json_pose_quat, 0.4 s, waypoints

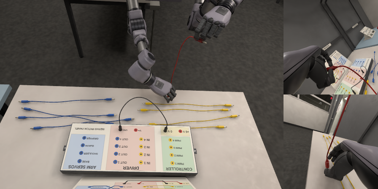R 662 13 42, -15 35 -93, 48 84 24, 30, tips 15 24 124, 22 69 125, 5 70 125, -13 70 121, -33 71 110. L 709 65 411, 40 -35 -85, -69 50 -53, 0, tips 15 -35 108, 22 -55 109, 5 -45 63, -12 -43 55, -28 -40 51. Base. Camera 1286 -153 839, -61 3 -79, -1 100 4
{"right": {"position": [0.662, 0.013, 0.042], "rotation": [0.114, -0.234, -0.953, -0.154], "gripper": 0.030, "thumb": [0.015, 0.024, 0.124], "index": [0.022, 0.069, 0.125], "middle": [0.005, 0.070, 0.125], "ring": [-0.013, 0.070, 0.121], "little": [-0.033, 0.071, 0.110]}, "left": {"position": [0.709, 0.065, 0.411], "rotation": [0.103, -0.432, 0.859, -0.255], "gripper": 0.000, "thumb": [0.015, -0.035, 0.108], "index": [0.022, -0.055, 0.109], "middle": [0.005, -0.045, 0.063], "ring": [-0.012, -0.043, 0.055], "little": [-0.028, -0.040, 0.051]}, "base": [0.000, 0.000, 0.000]}

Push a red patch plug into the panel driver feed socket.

{"right": {"position": [0.658, 0.017, 0.041], "gripper": 0.020, "thumb": [0.015, 0.030, 0.124], "index": [0.022, 0.063, 0.125], "middle": [0.005, 0.064, 0.125], "ring": [-0.013, 0.063, 0.121], "little": [-0.031, 0.063, 0.110]}, "left": {"thumb": [0.018, -0.049, 0.102], "index": [0.021, -0.039, 0.096], "ring": [-0.012, -0.044, 0.055], "little": [-0.027, -0.039, 0.051]}, "base": [0.000, 0.001, 0.000]}
